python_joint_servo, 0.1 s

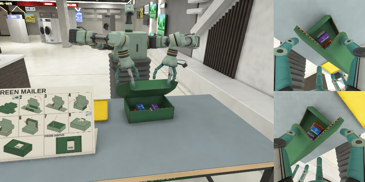R joints 105 31 -99 92 -102 91 27, 548 -107 211, 6 20 -98, -99 -8 -8, 124, tips 0 -71 147, 61 35 147, -60 35 147. L joints 97 30 -87 88 -112 102 15, 558 109 210, 4 -20 -98, 98 -18 8, 125, tips 0 72 146, 61 -35 147, -60 -35 147. Torso joints 325. Base. Camera 1471 -312 553, -89 24 -39, 25 97 2
right.servo_j([1.831, 0.537, -1.734, 1.598, -1.778, 1.590, 0.474])
right.gripper.move(0.124)
right.move_thumb(0.000, -0.071, 0.147)
right.move_index(0.061, 0.035, 0.147)
right.move_middle(-0.060, 0.035, 0.147)
left.servo_j([1.694, 0.530, -1.523, 1.535, -1.960, 1.788, 0.270])
left.gripper.move(0.125)
left.move_thumb(0.000, 0.072, 0.146)
left.move_index(0.061, -0.035, 0.147)
left.move_middle(-0.060, -0.035, 0.147)
torso.move(0.325)
base.move(0.000, 0.000, 0.000)

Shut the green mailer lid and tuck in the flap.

right.servo_j([1.878, 0.565, -1.764, 1.846, -1.931, 1.542, 0.629])
right.move_thumb(0.000, -0.070, 0.147)
right.move_middle(-0.061, 0.035, 0.147)
left.servo_j([1.718, 0.579, -1.545, 1.798, -2.088, 1.747, 0.399])
left.gripper.move(0.124)
left.move_thumb(0.000, 0.069, 0.147)
left.move_middle(-0.061, -0.036, 0.147)
base.move(0.000, 0.000, -0.001)
